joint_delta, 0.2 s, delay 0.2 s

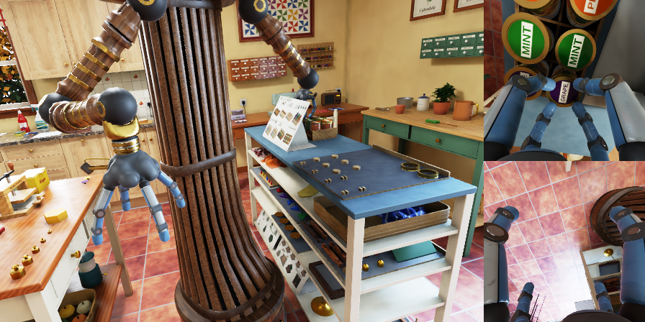R joints -62 -48 69 122 45 -98 -81, 376 -507 154, 0 0 -100, 0 100 0, 195, tips 0 -110 179, 109 0 179, 0 109 179, -109 0 179. L joints 72 41 62 76 -36 -96 -12, -118 875 129, 0 0 -100, 49 -87 -1, 50, tips 0 35 179, 34 -1 179, 0 -35 179, -35 0 179. Torso joints 642. Base. Camera 1030 -733 505, -71 62 -33, 68 73 -9

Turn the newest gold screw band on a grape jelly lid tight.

Rm500500500 L501500497503500496493500t500500500i500501500m501500500r500499500 B500500500
